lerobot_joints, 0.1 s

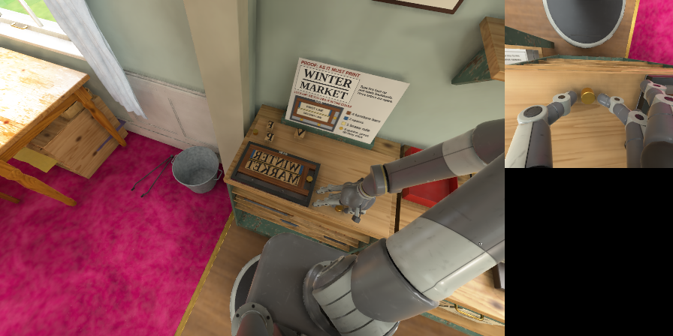R joints 35 39 23 136 -43 14 -70, 405 -49 41, 0 12 -99, 3 99 12, 35, tips 0 -33 177, 30 96 175, 0 26 177, -30 96 175. Torso joints 886. Base. Camera 2 180 878, 46 17 -87, 35 -94 0
{"j1.pos": 35.4, "j2.pos": 39.1, "j3.pos": 22.8, "j4.pos": 135.8, "j5.pos": -42.7, "j6.pos": 13.8, "j7.pos": -70.3, "grip.pos": 23, "thumb_x.pos": 0.0, "thumb_y.pos": -33.0, "thumb_z.pos": 177.0, "index_x.pos": 30.3, "index_y.pos": 96.5, "index_z.pos": 174.8, "middle_x.pos": 0.0, "middle_y.pos": 25.5, "middle_z.pos": 177.2, "ring_x.pos": -30.3, "ring_y.pos": 95.9, "ring_z.pos": 175.1, "t1.pos": 885.8, "forward.pos": 0.0, "left.pos": 0.0, "turn_left.pos": 0.0}

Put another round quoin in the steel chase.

{"j1.pos": 35.7, "j2.pos": 39.3, "j3.pos": 22.9, "j4.pos": 135.7, "j5.pos": -42.7, "j6.pos": 13.8, "j7.pos": -70.4, "grip.pos": 20, "thumb_x.pos": 0.0, "thumb_y.pos": -27.5, "thumb_z.pos": 176.5, "index_x.pos": 30.3, "index_y.pos": 124.5, "index_z.pos": 156.8, "middle_x.pos": 0.0, "middle_y.pos": 23.0, "middle_z.pos": 178.2, "ring_x.pos": -30.3, "ring_y.pos": 124.9, "ring_z.pos": 157.1, "t1.pos": 885.7, "forward.pos": 0.0, "left.pos": 0.0, "turn_left.pos": 0.0}
